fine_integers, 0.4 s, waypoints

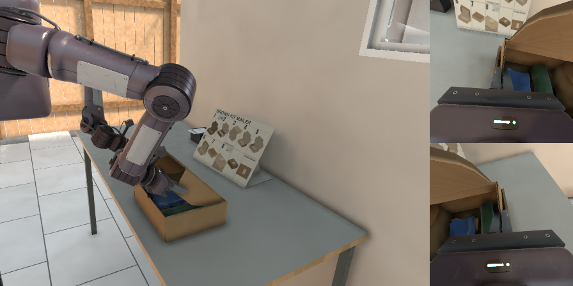R 475 -142 974, 84 -2 -55, -8 -99 -8, 3. L 475 137 975, 84 2 -55, 8 -99 8, 3. Base. Camera 76 -923 1461, 52 78 -34, 85 -53 6
47469,-14174,97393,-27300,1785,-14742,276,47481,13694,97451,27275,1687,14804,281,0,0,0

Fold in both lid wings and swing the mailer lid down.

46749,-14194,95793,-26587,1615,-16007,314,46866,13843,95851,26593,1645,16044,324,58,-79,0
